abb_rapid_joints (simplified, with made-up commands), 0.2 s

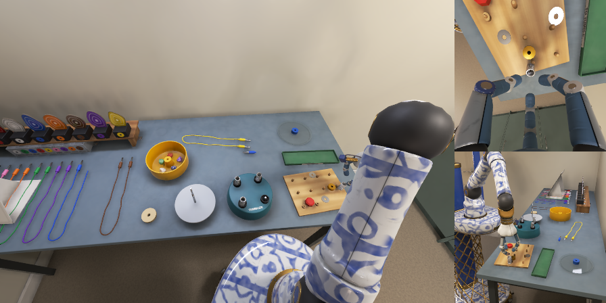R joints 2 39 -25 96 21 50 -16, 524 -165 99, 0 1 -100, 94 -33 0, 34, tips 0 -25 147, 21 13 147, -22 12 147. Torso joints 586. Base. Head 19 52. Camera 11 175 753, 58 20 -79, 32 -95 0
MoveAbsJ [2.2,39.2,-24.6,95.9,21.0,49.7,-16.3], v10, fine, tool0;
g_MoveTo 33.9;
Set_thumb [0.0,-25.0,146.7];
Set_index [21.3,12.6,146.5];
Set_middle [-21.9,12.5,146.6];
Set_torso [585.8];
Set_base [0.0,0.0,0.0];
Set_head [18.8,52.1];

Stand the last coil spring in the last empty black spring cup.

MoveAbsJ [2.1,40.8,-24.3,96.5,22.2,47.7,-14.7], v80, fine, tool0;
g_MoveTo 34.1;
Set_thumb [0.0,-24.3,146.7];
Set_index [20.8,12.2,146.4];
Set_middle [-21.5,12.2,146.6];
Set_base [0.0,0.1,0.0];
